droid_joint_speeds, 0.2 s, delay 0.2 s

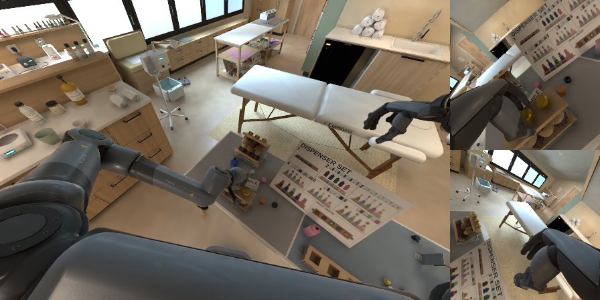R joints 56 117 -60 127 89 -42 32, 521 -387 1317, 0 0 -100, 100 9 0, 40, tips 16 19 124, 26 75 124, 6 75 125, -13 40 67. L joints 54 51 -102 123 4 -53 85, 405 4 1025, 0 -1 -100, -83 55 0, 37, tips 17 -20 124, 26 -73 125, 6 -73 125, -13 -40 66. Torso joints 902. Base. Camera 123 14 1649, 60 10 -79, 17 -99 0

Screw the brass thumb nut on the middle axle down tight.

[0.00, 0.02, 0.00, 0.05, -0.04, 0.00, 0.05, 0.58, 0.000, 0.000, 0.000, 0.000, 0.000, 0.000, 0.000, 0.000, 0.000, 0.000, 0.000, 0.000, -0.20, -0.35, 0.17, -0.13, 0.06, -0.86, 0.65, 0.65, 0.000, 0.000, 0.000, 0.000, 0.000, 0.000, 0.000, 0.000, 0.000, 0.000, 0.000, 0.000, 0.005, 0.000, 0.000, 0.00]
